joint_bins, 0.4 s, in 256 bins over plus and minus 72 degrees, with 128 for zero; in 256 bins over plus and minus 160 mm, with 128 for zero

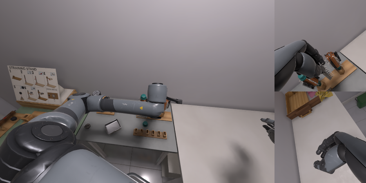R joints 4 43 0 123 22 -89 145, 576 -396 341, 79 31 -54, -8 -81 -58, 17, tips 17 30 124, 25 64 124, 6 63 124, -13 40 66. L joints 39 47 -55 129 17 -91 86, 528 72 303, 12 -9 -99, -98 -18 -10, 1, tips 16 -39 124, 24 -57 125, 6 -56 125, -13 -42 56. Torso joints 799. Base. Camera 123 37 757, 64 32 -70, 44 -90 0

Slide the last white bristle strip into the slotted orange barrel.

128 128 128 128 128 128 128 46 128 128 128 128 128 128 128 128 128 128 128 128 154 105 124 96 136 91 165 0 128 128 128 128 128 128 128 128 128 128 128 128 128 128 128 128
